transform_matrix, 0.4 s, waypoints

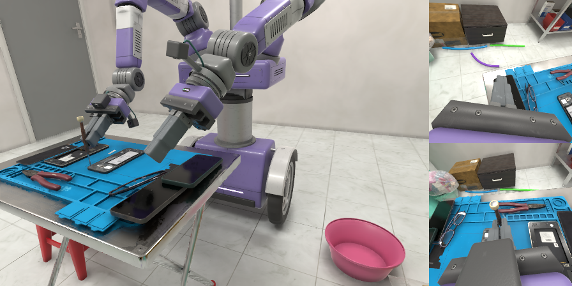R 658 -113 75, 84 13 -53, 15 -99 0, 7. L 753 169 121, 70 -31 -64, -40 -92 0, 0. Camera 1045 421 272, -84 -42 -35, -44 90 -4
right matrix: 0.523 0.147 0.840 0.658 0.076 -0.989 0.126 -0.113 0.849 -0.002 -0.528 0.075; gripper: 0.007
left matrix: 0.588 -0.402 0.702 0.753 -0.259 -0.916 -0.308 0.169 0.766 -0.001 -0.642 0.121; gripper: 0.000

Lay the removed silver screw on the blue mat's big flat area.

right matrix: 0.489 0.386 0.782 0.661 0.203 -0.922 0.328 -0.116 0.848 -0.002 -0.530 0.076; gripper: 0.000
left matrix: 0.588 -0.402 0.702 0.753 -0.259 -0.916 -0.307 0.169 0.766 -0.001 -0.642 0.121
